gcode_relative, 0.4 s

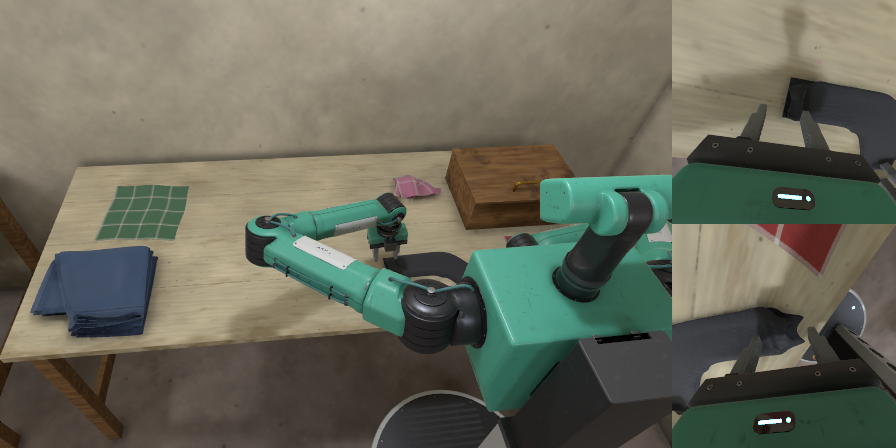R 336 -117 35, 0 0 -100, -82 -58 0, 68. L 490 207 68, 1 -6 -100, 4 -100 6, 50. Base. Camera -359 505 1169, 67 -11 -74, -13 -99 3

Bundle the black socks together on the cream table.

T1 G91 G1 X-1.1 Y-0.5 Z-10.6
T2 G91 G1 X-9.4 Y-4.2 Z36.2 A-4.8 B0.2 C0.3 S50.4
